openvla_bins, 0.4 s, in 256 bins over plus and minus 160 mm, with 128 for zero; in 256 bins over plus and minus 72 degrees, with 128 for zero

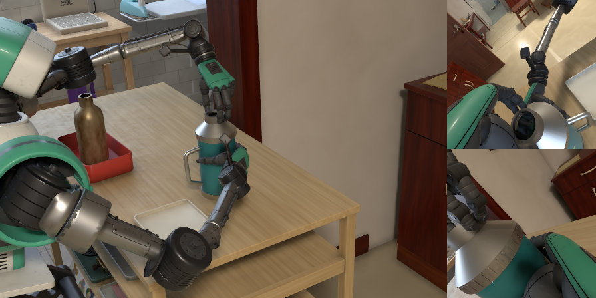R -15 13 1667, -61 -10 79, 77 -32 55, 96, tips 16 -10 123, 22 106 124, 5 101 127, -11 101 122, -28 99 105. L -22 -93 1619, 5 90 43, -54 -34 77, 55, tips 16 -12 125, 24 -82 125, 7 -82 125, -10 -41 56, -22 -41 52. Base. Camera 834, -6 -90 -42

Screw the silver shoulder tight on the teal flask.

128 128 128 128 128 128 223 128 128 128 128 128 128 128 128 128 128 128 128 128 128 128 127 129 128 123 56 95 164 128 128 128 127 127 128 128 128 128 128 128 132 129 129 132 128 128 128
